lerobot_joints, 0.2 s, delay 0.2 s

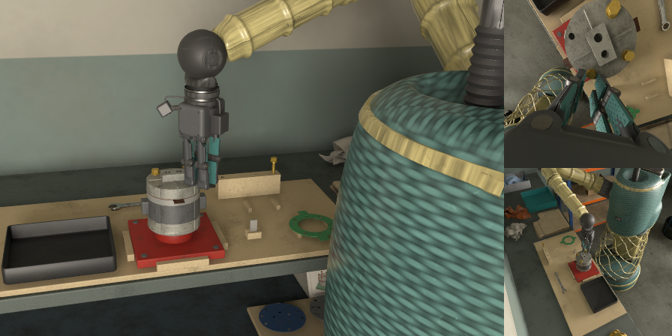R joints 128 31 61 121 115 69 59, 580 -24 178, 0 1 -100, 31 -95 0, 19. Torso joints 552. Base. Camera -247 658 642, 66 -65 -38, -69 -72 3
{"j1.pos": 127.5, "j2.pos": 30.8, "j3.pos": 61.4, "j4.pos": 121.1, "j5.pos": 114.9, "j6.pos": 68.5, "j7.pos": 59.3, "grip.pos": 17, "t1.pos": 552.0, "forward.pos": 0.0, "left.pos": 0.0, "turn_left.pos": 0.0}

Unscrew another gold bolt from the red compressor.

{"j1.pos": 133.2, "j2.pos": 25.5, "j3.pos": 55.1, "j4.pos": 120.0, "j5.pos": 120.3, "j6.pos": 62.0, "j7.pos": 105.9, "grip.pos": 17, "t1.pos": 551.9, "forward.pos": 0.1, "left.pos": 0.0, "turn_left.pos": 0.0}
